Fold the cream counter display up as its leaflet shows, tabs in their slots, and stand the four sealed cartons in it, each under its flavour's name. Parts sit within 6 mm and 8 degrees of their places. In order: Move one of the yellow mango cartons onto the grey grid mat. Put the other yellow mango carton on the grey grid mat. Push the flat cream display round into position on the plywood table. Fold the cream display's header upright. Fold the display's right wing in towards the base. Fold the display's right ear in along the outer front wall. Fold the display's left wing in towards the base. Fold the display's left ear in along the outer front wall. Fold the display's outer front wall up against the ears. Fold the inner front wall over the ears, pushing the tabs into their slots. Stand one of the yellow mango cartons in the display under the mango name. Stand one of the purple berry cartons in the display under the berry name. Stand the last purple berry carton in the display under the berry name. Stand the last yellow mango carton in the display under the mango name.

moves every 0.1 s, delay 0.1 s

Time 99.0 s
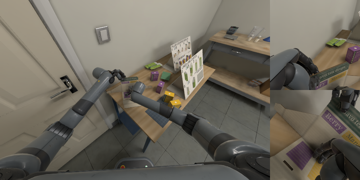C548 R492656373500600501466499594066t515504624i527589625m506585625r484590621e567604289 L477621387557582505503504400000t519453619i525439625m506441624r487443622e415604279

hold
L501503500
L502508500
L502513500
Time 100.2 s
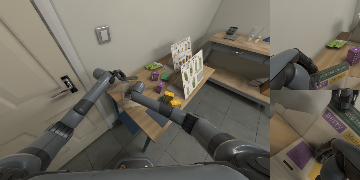C548 R492656374500600500467500594067t515504624i527589625m506586624r484590621e567604290 L477622390558581507503507400000t520453619i525439625m506442623r487445621e416604279

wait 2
R501503501
R503498498
R507488495t501500500i500501500m500503500
R512477492500501500500t500498500i500502500m500503500r500502500
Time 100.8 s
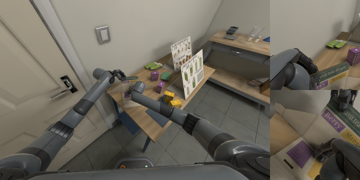C548 R493654372500600499467501595068t517504624i527589625m506589625r484590621e568604289 L477622389558581507503507400000t520453619i525439625m506442623r487445621e416604279

R521470490502502501500t500497500i500503500m500503500
R529469492502504501500t500497500i500503500r500503500
R536479499501508501500t500497500m500502500
R540490506501512500500t500497500i500503500m500503500r500503500e522497490
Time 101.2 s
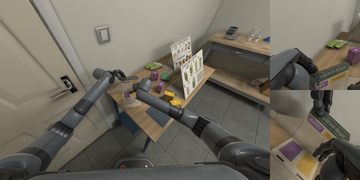C548 R503641368499600503472497596074t517501624i528592625m506592625r483592621e577604286 L477622390558581507503507400000t520453619i525439625m506442623r487445621e416604279

R545497511501515500500i500502500
R546499514501516500500i500502500
R538501511501514500500
R526501508501510500500
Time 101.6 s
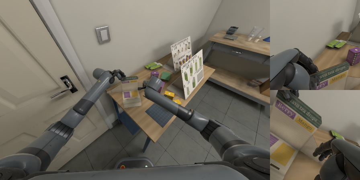C548 R522639371499600505494495600079t516499624i528594625m506595625r483595621e585603281 L477622389558581507503507400000t520453619i525439625m506442623r487445621e416604279

R513501506
hold
hold
R500502502
hold
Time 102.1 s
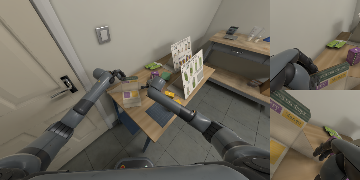C548 R527639373500600506500494600079t516499624i528595625m506595625r483595621e587604279 L477622389558581507503507400000t520453619i525439625m506442623r487445621e416604279

hold
R500503503
R500504504
hold
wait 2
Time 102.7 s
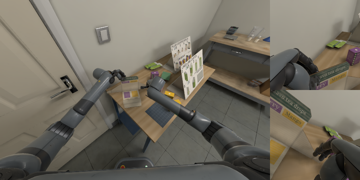C548 R527640373500600506500494600079t516499624i528595625m506595625r483595621e587604279 L477622389558581507503507400000t520453619i525439625m506442623r487445621e416604279

Rt500499500i500501500m500499500
Rt500497500i500504500m500484496r501492500
Rt501493499i501507500m500460480r503470491
Rt501491498i501508499m500455465r504448465
Rt501491498i501506499m500469461r503457450
Rm500487470r501478461
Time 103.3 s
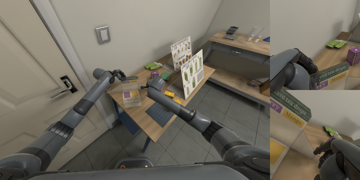C548 R527640373500600506500494600070t517493623i529602625m506557606r486562610e587604279 L477622389558581507503507400000t520453619i525439625m506442623r487445621e416604279

Rt500497500
Rr500499493
Rm500499497r500500495
Rt500501500
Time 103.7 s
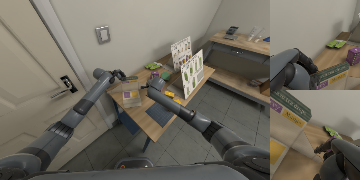C548 R527640373500600506500494600072t517486622i529605624m506544576r487540571e587604279 L477622389558581507503507400000t520453619i525439625m506442623r487445621e416604279

R501502504500501500500t500502501i500499501m500500499
R501502507499501500500t500504501i500499500
R501502511499501500500t500504501
R501503514499502500500i500497501
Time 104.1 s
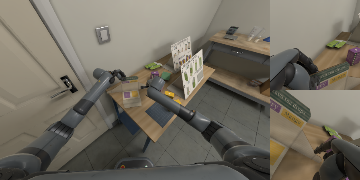C548 R527640374500600505500495600069t517488622i529604624m506544575r487540567e586604280 L477622389558581507503507400000t520453619i525439625m506442623r487445621e416604279

R501503515498503500500t500503501i500495502
R501503515t499506502i499491502m500500499r500500498
R501503515499502499500t500502501i500496500m500500501r500500499
R502503515499503499500t500502500i500497499m500500501
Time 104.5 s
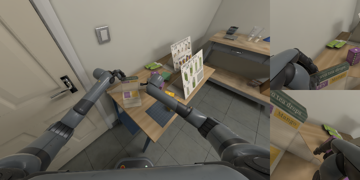C548 R527640379500600504503496600062t517493624i528599626m506544575r487540567e583602283 L477622389558581507503507400000t520453619i525439625m506442623r487445621e416604279

R501503516499503500500i500499499r500500501
R501503516498502500500t500503500i500496500
R501503516498502500500t500504499i500494500m500500499
R502504516499502500500t500504500
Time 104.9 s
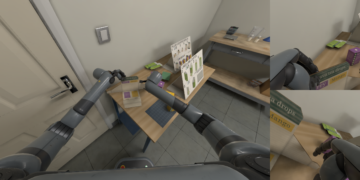C548 R528641385501600502507498600057t517496624i528595625m506544576r487540567e579601288 L477622389558581507503507400000t520453619i525439625m506442623r487445621e416604279

R501504515499502500500t500504500i500495500
R501505514499502499500t500505500i500496500
R501511510499502499500
R501521505t500504500
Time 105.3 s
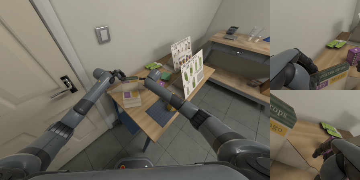C548 R528642391502600500510500599048t517501624i527588625m506544575r487540567e575599292 L477622389558581507503507400000t520453619i525439625m506442623r487445621e416604279

R502525499i500497500e501504496
R502524493t499505500i499493500m500500499r500500499
R503517487500498500500i500495500
R503509482500495501500t500502500i500499500
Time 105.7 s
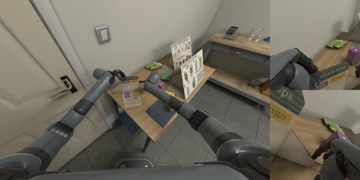C548 R529650390502600499511500599042t517506624i527584625m506544574r487540567e575600290 L477622389558581507503507400000t520453619i525439625m506442623r487445621e416604279

R504503478499493501500t500496500i501506500m500500501r500500501
R503501477499491501500t500498500i500503500
R501501478499490501500t500494500i501507500
R498501479499490501500t500498500i500502500
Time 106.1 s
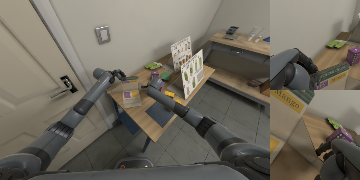C548 R530652380501600500501500600044t517506624i527588625m506544575r487540567e582603283 L477622389558581507503507400000t520453619i525439625m506442623r487445621e416604279

R495501479499490500500t500494500i501506500
R493501479499489500500t500498500i500502500
R489501479499488501500t500494500i500506500
R485501481499487501500t500498500i500502500e511496494
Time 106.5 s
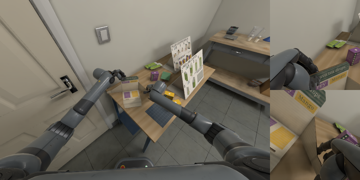C548 R528651370501600500486500599052t517501624i528595625m506544575r487540567e589604277 L477622389558581507503507400000t520453619i525439625m506442623r487445621e416604279

R480501483499486501500t500494500i500506500
R476501486499485501500t500497500i500502500
R472501491499487501500t500494499i500505499
R467502495499491501500t500498500i500502500
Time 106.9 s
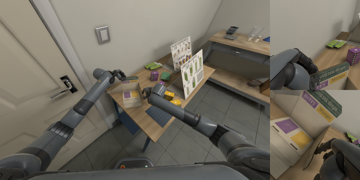C548 R520651362499600499466500594061t516495624i529602624m506544575r487540567e592603275 L477622389558581507503507400000t520453619i525439625m506442623r487445621e416604279

R466502502500495501500t500494499i500505499
R467502508500496501500t501500500i500502499
R470502516500496500500t501496499i501503498
R472503522499496500500i500503498
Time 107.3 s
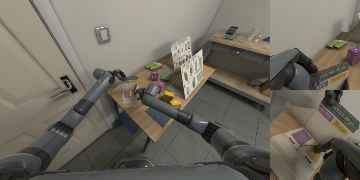C548 R506651361498600499457500590068t516490623i529605624m506544575r487540567e585604280 L477622389558581507503507400000t520453619i525439625m506442623r487445621e416604279

R479503521i501506497
R487503515500499501500t499500500i501504498
R500502502t499500500i501505498
R513500487500501500500i501504498
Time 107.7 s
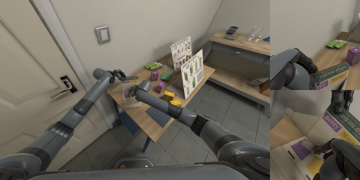C548 R497652368498600498453501588069t517488622i529603625m506544575r487540567e576603287 L477622389558581507503507400000t520453619i525439625m506442623r487445621e416604279

R523500480500503500500t500502501i500501500
R529500482500504500500t501507502i500495502m500500499r500500498
R534500490500504500500t500511503i499490503m500500497r500500497e527497482
R537501497500505499500t500514503i499486503r500500497e525494486
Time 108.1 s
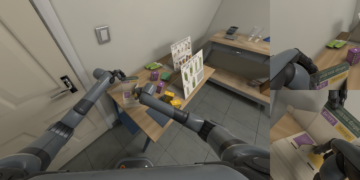C548 R505651361498600499456500590066t517490623i529602625m506544575r487540567e584605280 L477622389558581507503507400000t520453619i525439625m506442623r487445621e416604279

R532501502499505499500t500508502i500492502m500500497r500500497 L501519499
R523501505499504500500t500507501i500494501m500500497r500500497
R514502505499503500500t500504501i500496500m500500497r500500497
Rt500491498i501510498m500500504r500500504
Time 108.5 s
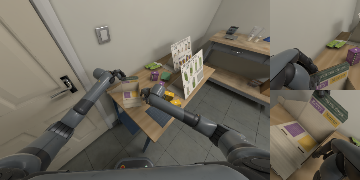C548 R518651360498600499462500593047t517503626i527589628m506544571r487540563e592603275 L477622390558581507503507400000t520453619i525439625m506442623r487445621e416604279

Rt500495499i501509498m500500504r500500504
Rt500501500i501504499m500500501r500501501
Rt500509501i500494501m500500497r500500497
Rt500509501i500493501r500500497
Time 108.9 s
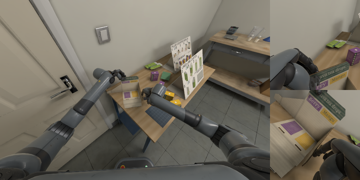C548 R520651360498600499464501593052t517500625i528593627m506544573r487540565e593602275 L477622390558581507503507400000t520453619i525439625m506442623r487445621e416604279

R500500502501500500500t500501500i500499500m500500497r500500497
R501496502502500501500t500490497i501510497m500500504r500500504
R502491502504500502500t500492497i501509497m500500505r500500505
R501485503508499502500t500495498i501505498
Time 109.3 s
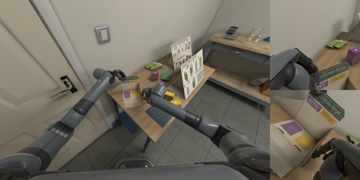C548 R520650360498600500464499593046t517504626i527590627m506544570r487540562e593602274 L477622389558581507503507400000t520453619i525439625m506442623r487445621e416604279

R500484504510496502500t500502499i500498499
R497489506510490501500i500496500
R493497507509486498500t500505500i500495500
R491501509509484496500i500495500
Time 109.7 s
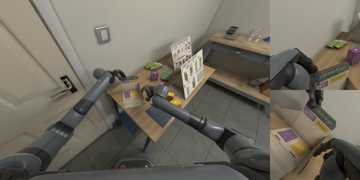C548 R519643362495599513457486589050t517501623i528593625m506544575r487540567e596602271 L477622390558581507503507400000t520453619i525439625m506442623r487445621e416604279

R491502509509483496500t500504500i500498500
R492502508508482497500t500508500i499494500m500500498r500500498
R492501508508483497500t500505500m500500501r500499500
R492502508509484497500t500504500m500500501r500500501
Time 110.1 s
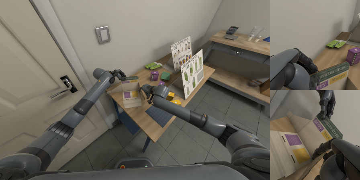C548 R516643365495597526435478573043t517507623i527588625m506544575r487540566e598598274 L477622390558581507503507400000t520453619i525439625m506442623r487445621e416604279

R493505508508485497500t500502500i500495500m500500501r500500501
R495511506505490498500t500503500m500500499
R497515504502497499500t500501500i500498500m500500499
R497514502500505499500t500503500i500497500
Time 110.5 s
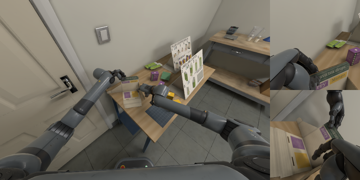C548 R513645368493593535421473555035t517511623i527582625m506544575r487540567e599594277 L477622390558581507503507400000t520453619i525439625m506442623r487445621e416604279

R497510501500511499500t500501500i500497500
R497506500500515499500t500505500i499492499m500500499r500500498
R497503500500518498500t500503500i500496500m500500501r500501500
R496503500500519498500t500504500i500495500m500500501r500500501
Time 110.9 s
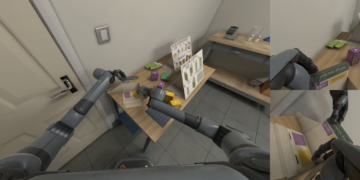C548 R512649367499593536428474565031t517513623i526577625m506544574r487540566e593603273 L477622390558581507503507400000t520453619i525439625m506442623r487445621e416604279

R496503500501520498500t500504500i500496500r500500501
R496503500501519498500t500504500i500495500
R496503501500519498500t500504500i500496500
R496503501500520498500t500504500i500496500e473511499
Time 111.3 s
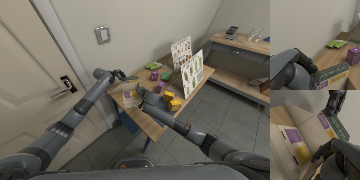C548 R511649367512593535449475582023t517518623i526571625m506544575r487540567e581613268 L477622390558581507503507400000t520453619i525439625m506442623r487445621e416604279

R495502501500522498500t500504500e470509502
R495502502500525497500t500504500e465507504
R495502502500527497500t500504500
R494502504500528497500t501504499i500495499m500500499r500500499e462499514
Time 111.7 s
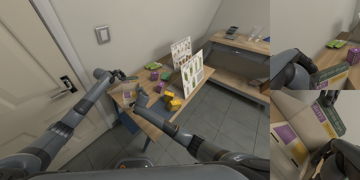C548 R509650366525592529478476595018t516521624i525568625m506544575r487540567e568617269 L477622390558581507503507400000t520453619i525439625m506442623r487445621e416604279

R493502506500528497500t501509498i499490497m500500497r500500497e466492525
R493502509500528497500t501510498i499488497e467485531
R492502512500527497500t501511498i499491498m500500497r500500497e462482529
R491502513500525498500i500495499m500500497r500500497e456480524
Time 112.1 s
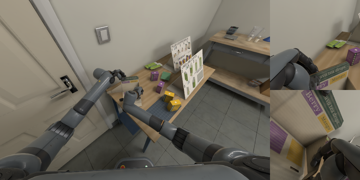C548 R507650367538591516517476596008t516527623i525560622m506544573r487540564e553614278 L477622390558581507503507400000t520453619i525439625m506442623r487445621e416604279

R491502513500523498500t502509498i500496499m500500497r500500497e458476522
R493502510500519498500t502509498i500496499m500500497r500500497e467475521
R496502507500512499500i500496499m500500497r500500497e480482514
Rt501507499m500500497
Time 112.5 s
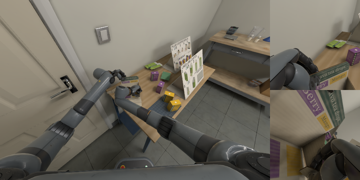C548 R504650371545589502548474584000t517533622i524553621m506544569r487540561e536605287 L477622390558581507503507400000t520453619i525439625m506442623r487445621e416604279

Rt501506499i500497500m500500497r500501497
R500502502500500500500m500500497 L501519498
R500502502500502500500t501503499i500499500
R499502503499504499500t501502500i500500501m500501498r500501499
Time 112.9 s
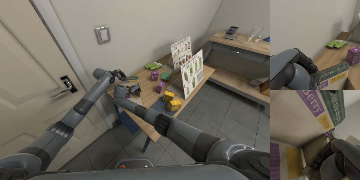C548 R504650371545589500551474582000t517536622i524552622m506544565r487541557e534603289 L477622390558581507503507400000t520453619i525439625m506442623r487445621e416604279

R499502503t501500500i500501501
R499501503500501500500t501499501i500502502m500500501r500501501
R500502502i500502501m500499503r500500502
Rt500497502i501508502m500499510r500498509
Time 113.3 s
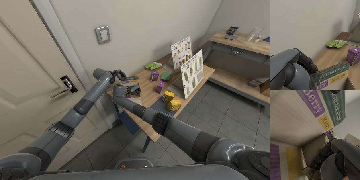C548 R504650371546589498554474580000t517535622i524553623m506545564r487542557e531601289 L477622390558581507503507400000t520453619i525439625m506442623r487445621e416604279

Rt500496501i501508501
Rm500500507r500499507
Rt500498500
hold
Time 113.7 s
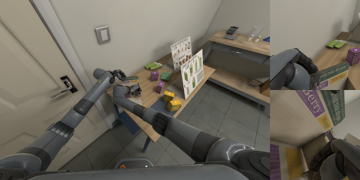C548 R504650371546589498554474580006t516530624i525561625m506544573r487540566e531601289 L477622390558581507503507400000t520453619i525439625m506442623r487445621e416604279

hold
Rt501500500
hold
Rt501501500
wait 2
R501501502499496500500t501500500i500501500e511502503
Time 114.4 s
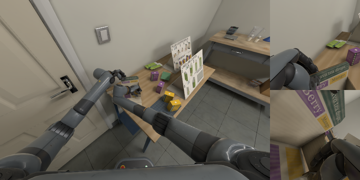C548 R504650371546589498554474580007t517529624i525562625m506543574r487540567e531601289 L477622390558581507503507400000t520453619i525439625m506442623r487446621e416604279

R502500500499492501500t501498499i500503500e522507501
R505500498499487501500t501495499i501505500
R505500496498482501500t500497499i500502500
R506500496498478502500t500495500i500504500
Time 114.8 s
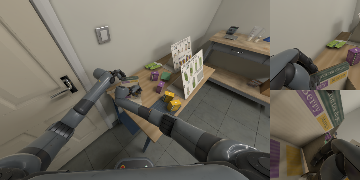C548 R505650370544590504542475587012t517526623i525566625m506543575r487540567e539605289 L477622390558581507503507400000t520453619i525439625m506442623r487446621e416604279

R506500496499476502500t500496500
R507501496499475503500i501504500e547508489
R506499496499475503500i500503500e546503490
R505491496500479502500i500503500e538499492
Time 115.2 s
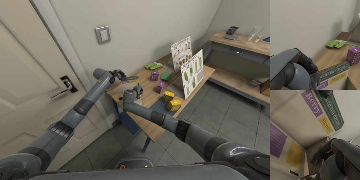C548 R507649368537591518508477597018t517522623i526569625m506543575r487540567e558610284 L477622390558581507503507400000t520453619i525439625m506442623r487446621e416604279

R504481498499485502500t499499500
R504470501498490503500
R505463504497494506500t499497500i500503500
R509464508495494513500
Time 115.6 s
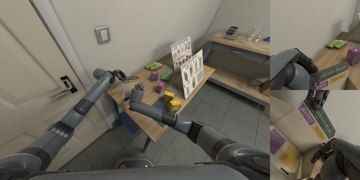C548 R508639367529593524489478597020t517521623i526572625m506543575r487540567e572609282 L477622390558581507503507400000t520453619i525439625m506442623r487446621e416604279

R514470510493491519500t500497500i500503500
R517474512492488522500t500496500i500503500e530491494
R517475512491488523500
R515475514491488524500t500496500i500504500
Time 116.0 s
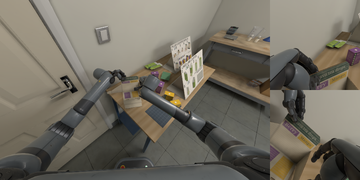C548 R513625370499599516480484597026t516517623i526576625m506543575r487540567e581606280 L477622390558581507503507400000t520453619i525439625m506442623r487446621e416604279

R510477518490490523500i500502500
R499483528489495521500t500496500i500504500
R486489537487499519500t500498500i500502500
R479493543486501518500t500495500i500505500
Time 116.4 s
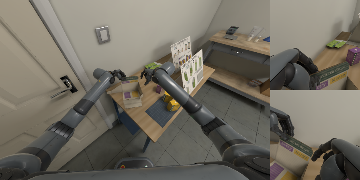C548 R514616379465594499473491596031t516513623i526579625m506543575r487540567e586601283 L477622390558581507503507400000t520453619i525439625m506442623r487446621e416604279

R477494544487503516500t500498500i500502500 L500520498
R482497534490503512500t500496500i500504500
R488499522493502508500i500502500
R494501511
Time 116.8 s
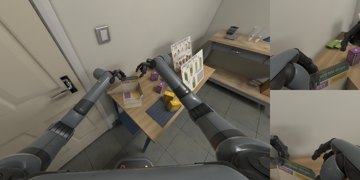C548 R505613393446583485476502597037t516510623i527583625m506544575r487540567e574594296 L477622389558581507503507400000t520453619i525439625m506442623r487446621e416604279

hold
hold
R500503503
hold
R500502502499500500500
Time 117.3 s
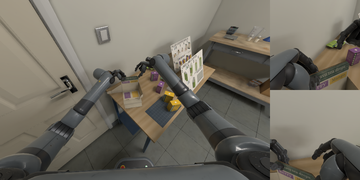C548 R504612395445582484477503597038t516508623i527584625m506544575r487540567e571593298 L477622390558581507503507400000t520453619i525439625m506442623r487446621e416604279

R500502502t501498501i500504501m500500505r500500501
Rt501491501i501511501m500504521r500499513
Rt500484500i502516500m500525541r500508537
Rt500482498i501514498m500555543r497544552
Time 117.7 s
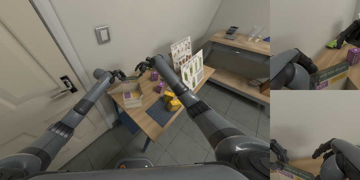C548 R504612394445582484477504597044t517505624i527589626m506543582r487540570e571593298 L477622390558581507503507400000t520453619i525439625m506442623r487446621e416604279

Ri501511498m500553528r495561541
Rm500539508r496552517
Rm500518500r497530500
Rr499513497
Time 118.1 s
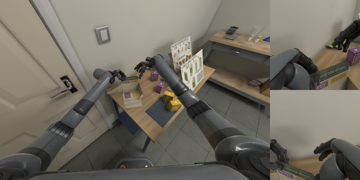C548 R504612394445582484477504597096t517488622i529605624m506599625r483594624e571593298 L477622390558581507503507400000t520453619i525439625m506442623r487446621e416604279

hold
hold
hold
hold
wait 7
